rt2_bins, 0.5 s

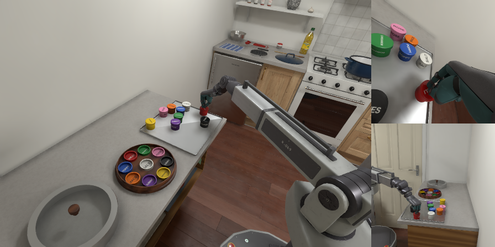R 476 -641 922, 1 -1 -100, 77 -64 2, 0, tips 16 46 119, 24 54 121, 4 49 121, -8 30 70, -17 31 62. Camera 508 419 1565, 5 -80 -60, -99 -13 9

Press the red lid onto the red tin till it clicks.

0 129 129 150 128 128 128 255 128 130 127 128 127 127 129 127 128 128 127 125 127 128 124
